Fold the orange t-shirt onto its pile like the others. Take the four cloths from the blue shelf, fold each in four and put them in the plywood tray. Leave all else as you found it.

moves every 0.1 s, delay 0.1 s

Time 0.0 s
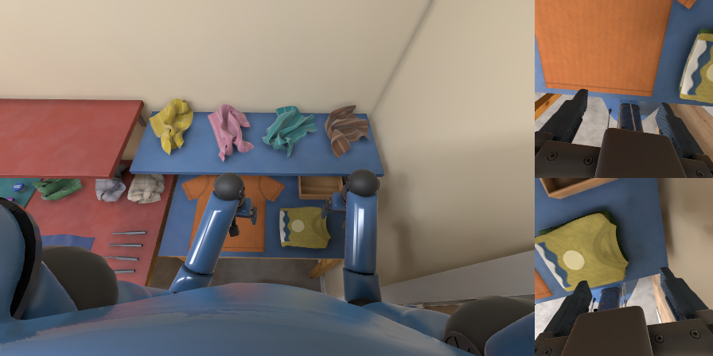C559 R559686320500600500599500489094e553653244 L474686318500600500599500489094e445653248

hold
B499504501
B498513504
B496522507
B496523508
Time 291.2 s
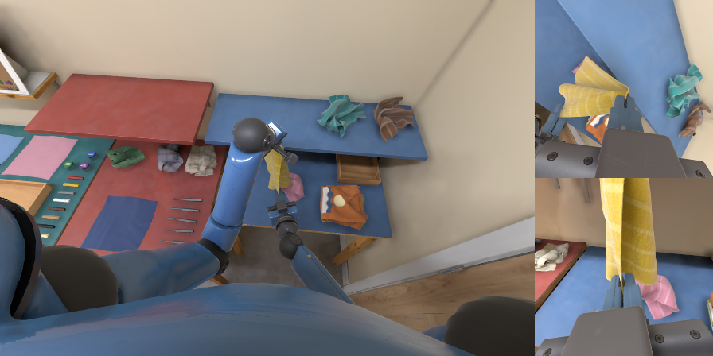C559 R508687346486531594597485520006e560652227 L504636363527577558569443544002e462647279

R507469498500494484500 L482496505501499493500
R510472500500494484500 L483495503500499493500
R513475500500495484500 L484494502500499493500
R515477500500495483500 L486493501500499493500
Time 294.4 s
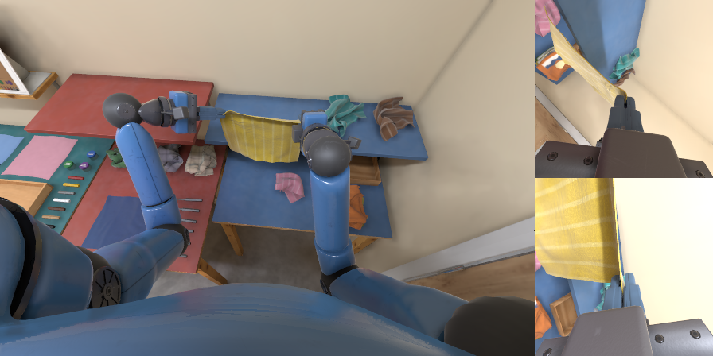C559 R523611361494547588497412547006e542648265 L468611367579543544514418555002e435644288

hold
L500500500
hold
hold
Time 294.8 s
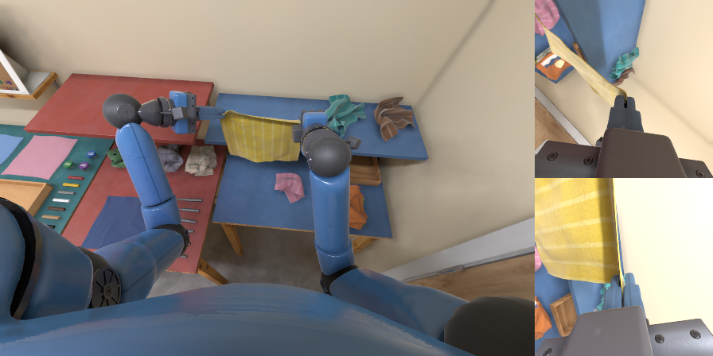C559 R523611361494547588497412547006e543648265 L468611367579542544513418555002e435644287

hold
hold
hold
hold
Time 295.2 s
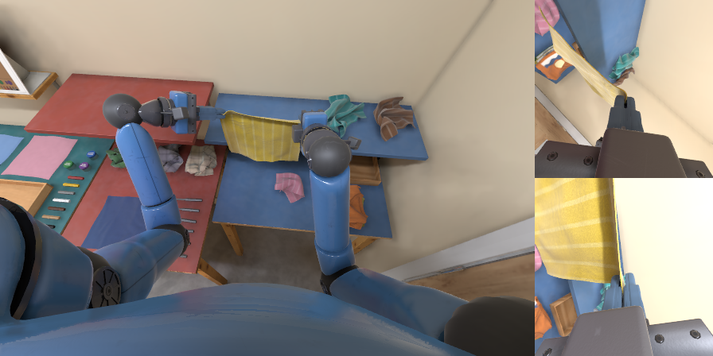C559 R523611361494547588497412547006e542648265 L468611367579542544513418555002e435644288

hold
hold
hold
hold
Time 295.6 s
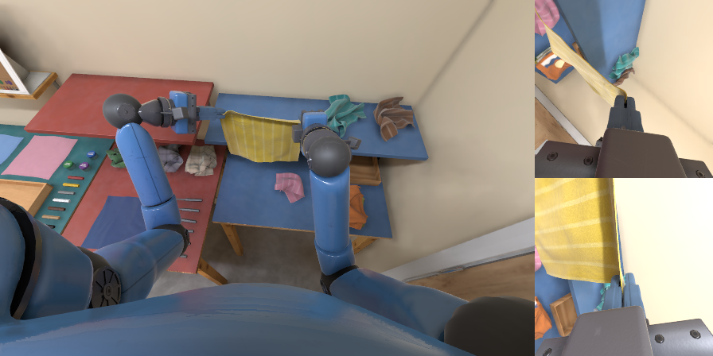C559 R523611361494547588497412547006e542648265 L468611367579542544513418555002e435644287

hold
hold
hold
hold
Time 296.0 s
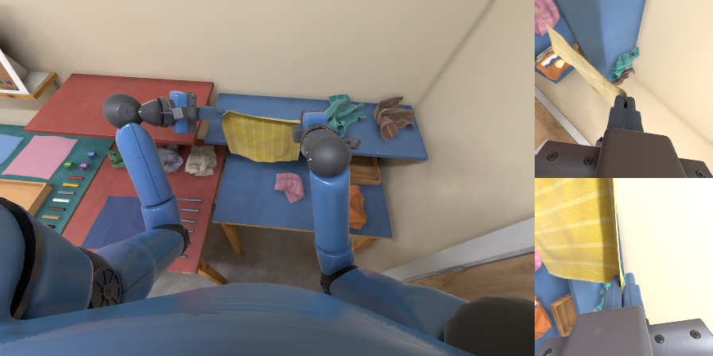C559 R523611361494547588497412547006e543648265 L468611367579542544513418555002e435644287

hold
hold
hold
hold
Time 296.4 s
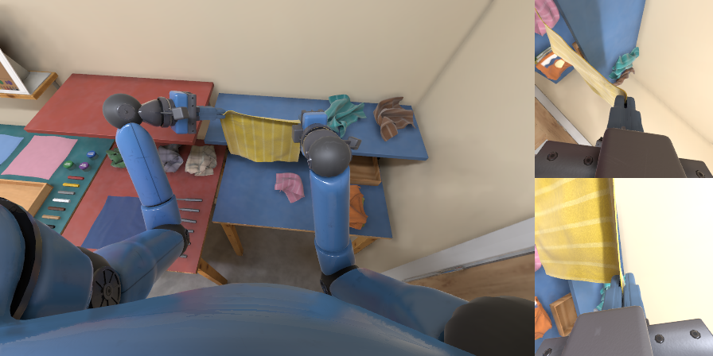C559 R523611361494547588497412547006e542648265 L468611367579542544513418555002e435644288

hold
hold
hold
R501502508499500500500 L500502509499501500500
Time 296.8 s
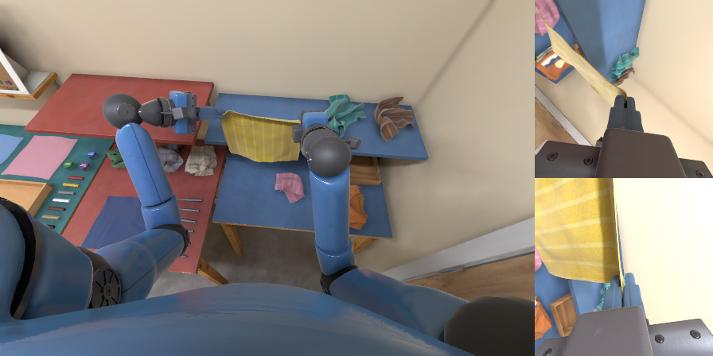C559 R523611361494547588497412547006e542648265 L468611367579542544513418555002e435644287

R502504517497500500500 L501504518499502499500
R503506522497500500500 L502506523498502499500
R503507524497500500500 L502507524498502499500
R502507523497500500500 L502507524498502498500
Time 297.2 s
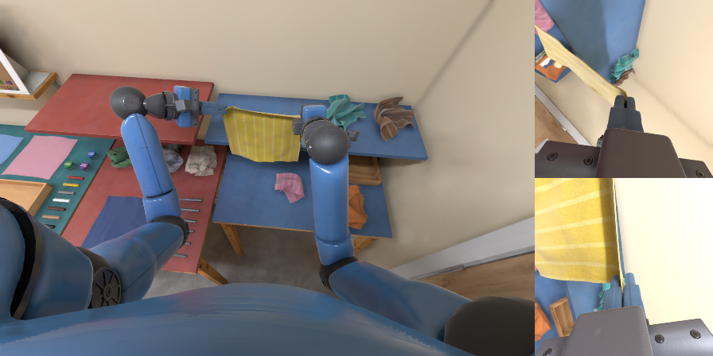C559 R523613368494550586497413550006e542647269 L469613374581542540514419557002e435642292

R503507523497500499500 L502508523498502498500
R503508523497499499500 L502508523
R503509524497500500500 L502509524499501500500
R503511525497500500500 L503511525
